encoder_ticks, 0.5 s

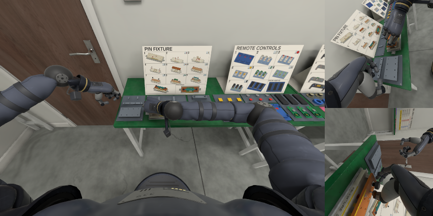R joints 66 26 -89 117 20 -58 2, 504 49 872, 71 -7 -70, 9 100 -1, 35, tips 14 22 124, 24 72 125, 7 71 125, -10 40 65, -21 40 59. L joints 62 70 -61 111 94 -60 -19, 493 262 925, 0 -1 -100, -58 81 -1, 11, tips 18 -28 106, 17 -66 108, 7 -43 74, -10 -40 66, -21 -39 59. Torso joints 643. Base. Head 0 52. Camera 125 0 1348, 62 0 -79, 0 -100 0
2801,2345,1041,3376,2277,1389,2074,35,14,22,124,24,72,125,7,71,125,-10,40,65,-21,40,59,2757,2849,1350,3309,3119,1369,1829,11,18,-28,106,17,-66,108,7,-43,74,-10,-40,66,-21,-39,59,643,0,0,2048,2048,2640

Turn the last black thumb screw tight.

2999,2423,857,3306,2658,1802,1705,34,15,22,124,24,71,125,7,69,126,-10,40,65,-21,40,59,2758,2849,1350,3310,3118,1368,1830,12,17,-28,106,17,-66,108,7,-43,74,-10,-40,66,-21,-39,59,643,0,0,2048,2046,2640
